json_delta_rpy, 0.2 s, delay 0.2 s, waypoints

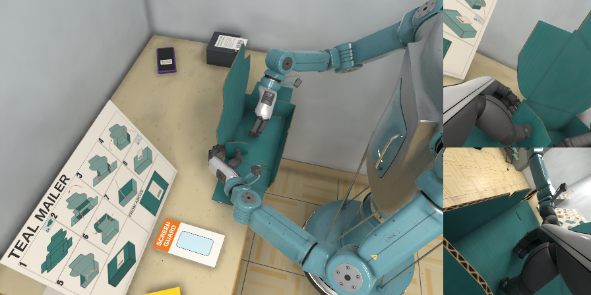R 500 -72 798, 27 3 -96, -2 100 2, 50, tips 15 14 124, 21 80 125, 4 79 125. L 558 65 828, -6 -96 -26, -100 6 -1, 28, tips 15 -25 123, 21 -68 125, 4 -68 125. Base. Camera 427 672 1630, 15 -60 -79, -97 -25 0

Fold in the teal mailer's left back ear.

{"right": {"position": {"x": -0.3, "y": -0.6, "z": -11.7}, "rotation": {"roll": 0.8, "pitch": 0.7, "yaw": 0.0}, "grip": 0.53, "thumb": {"thumb_x": 3.7, "thumb_y": -0.8, "thumb_z": 1.3}, "index": {"index_x": 0.0, "index_y": -1.0, "index_z": 1.0}, "middle": {"middle_x": 0.2, "middle_y": -0.3, "middle_z": -0.1}}, "left": {"position": {"x": -15.1, "y": 58.1, "z": 10.0}, "rotation": {"roll": -0.2, "pitch": 0.1, "yaw": 0.1}, "grip": 0.47, "thumb": {"thumb_x": -0.2, "thumb_y": 10.7, "thumb_z": 0.8}, "index": {"index_x": 0.0, "index_y": -11.6, "index_z": -0.2}, "middle": {"middle_x": 0.0, "middle_y": -11.4, "middle_z": 0.1}}, "base": {"forward": 0.1, "left": -0.5, "turn_left": 0.0}}
